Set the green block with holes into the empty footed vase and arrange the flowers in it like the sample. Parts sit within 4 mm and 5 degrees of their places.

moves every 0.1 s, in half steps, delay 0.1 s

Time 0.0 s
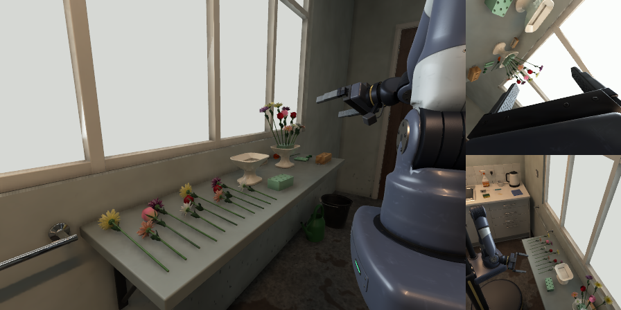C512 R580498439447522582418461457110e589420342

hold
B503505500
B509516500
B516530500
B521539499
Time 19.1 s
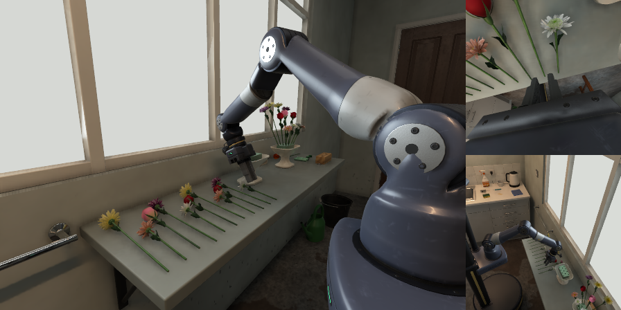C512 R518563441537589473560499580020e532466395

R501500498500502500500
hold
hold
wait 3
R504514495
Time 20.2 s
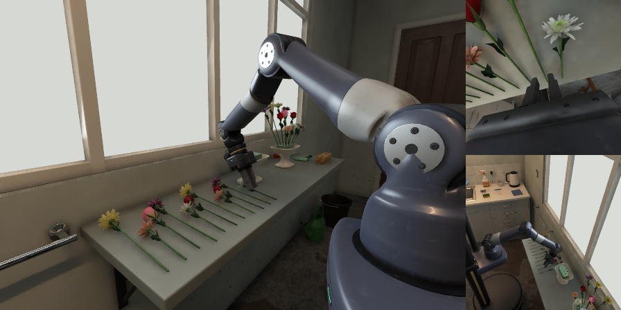C512 R519571440536589472562500578020e531468397

R504530495500500500497
R504522495
R503514497502500501497
R503508499
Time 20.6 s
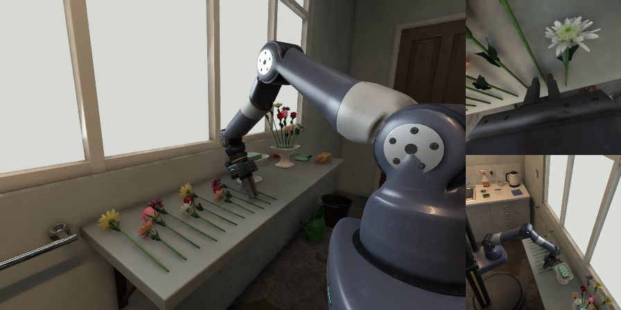C512 R520577439536589471562500578014e531472398

R501502498500500500497
hold
R501498498500500500497
hold
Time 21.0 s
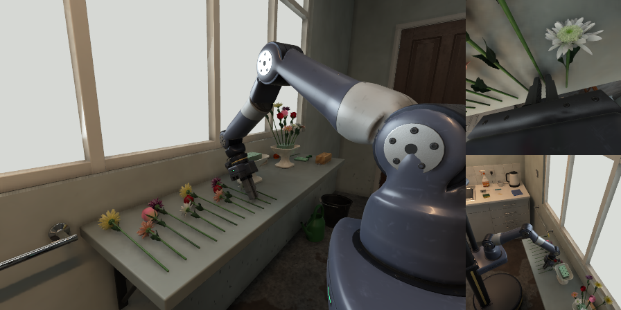C512 R520578439535589472562500578007e531472399

R503498499500500500497
hold
hold
R501498498
hold
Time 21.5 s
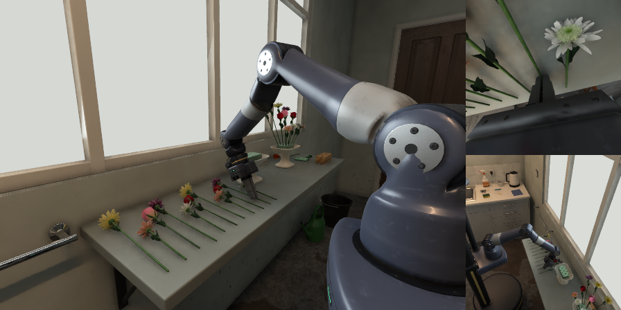C512 R520578439535589471562500578003e531472399

R501498498500500500507
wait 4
R501480498504502506500
R503458499509504515500
R507438509514506523500
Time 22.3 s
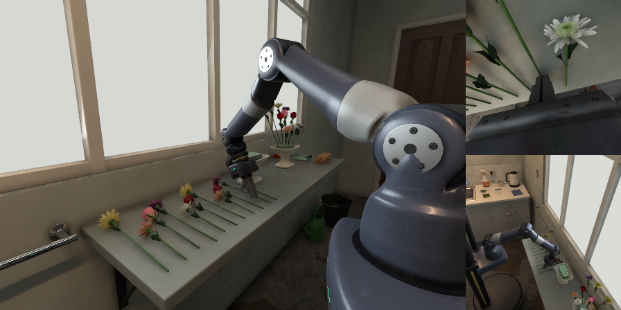C512 R520575439532591473563501577003e531470398

R509432521516510528500
R513434538518510529500
R514444549518510529500
R516452561517510531500
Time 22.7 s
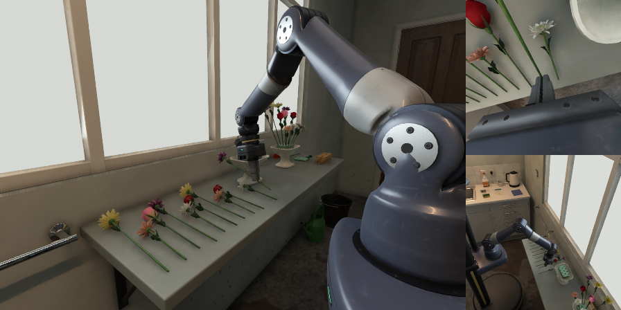C512 R522561445511598484568504573003e541456392

R515456569519510532500
R516456571519510532500
R517456570520508530500
R517456570520508530500
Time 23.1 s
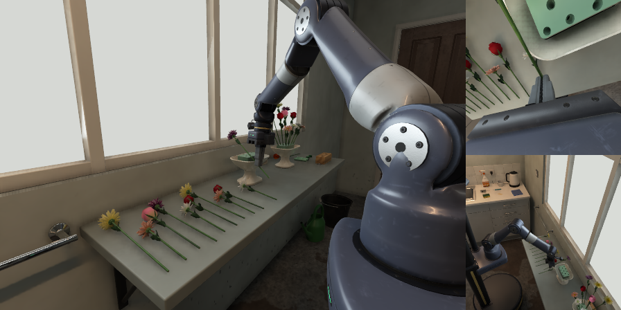C512 R525552460487599498571511569003e551451392

R517454570519510532500
R516454571519510532500
R516454571519510532500
R518452572519510532500
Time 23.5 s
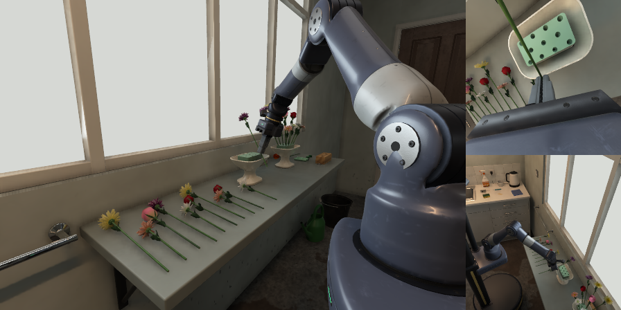C512 R529542476465593513572518566003e560450393

R519452570519510532500
R511454572520510530500
R504458575520510530500
R489470573517508527500
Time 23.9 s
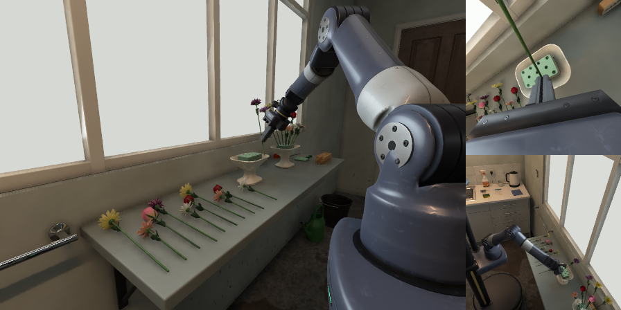C512 R532531492446579529572525564003e567453396

R475484565513506521500
R472494547508504512500
R478498528504504506500
R489500511503502503500
